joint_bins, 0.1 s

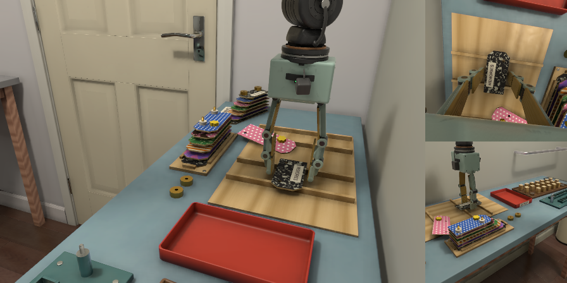R joints -32 45 91 0 44 -58, 748 452 955, 0 0 -100, -100 -1 0, 78. Torso joints 145. Camera 808 -215 1302, -32 86 -41, 94 35 1

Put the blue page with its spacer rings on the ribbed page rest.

128 127 127 128 130 128 112 128
